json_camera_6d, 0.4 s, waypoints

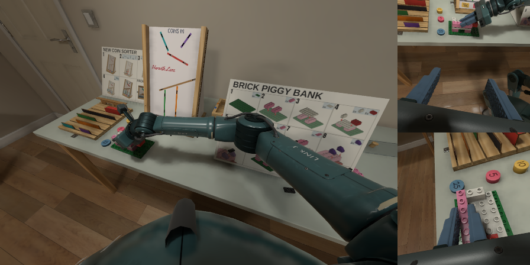R -312 25 533, -75 23 62, 37 -63 68, 14. L -487 108 202, 44 4 90, 82 40 -41, 73. Base. Head -5 43. Camera 440, 0 -73 -68
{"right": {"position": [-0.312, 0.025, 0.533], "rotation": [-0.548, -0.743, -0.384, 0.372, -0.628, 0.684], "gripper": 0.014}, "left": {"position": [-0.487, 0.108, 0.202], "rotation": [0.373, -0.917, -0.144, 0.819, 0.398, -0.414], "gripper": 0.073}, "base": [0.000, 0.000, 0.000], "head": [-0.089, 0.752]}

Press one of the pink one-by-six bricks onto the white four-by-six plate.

{"right": {"position": [-0.310, 0.035, 0.544], "rotation": [-0.560, -0.742, -0.367, 0.380, -0.624, 0.682], "gripper": 0.000}, "left": {"position": [-0.487, 0.108, 0.203], "rotation": [0.373, -0.917, -0.144, 0.819, 0.398, -0.414], "gripper": 0.073}, "base": [0.000, 0.000, 0.000], "head": [-0.089, 0.752]}
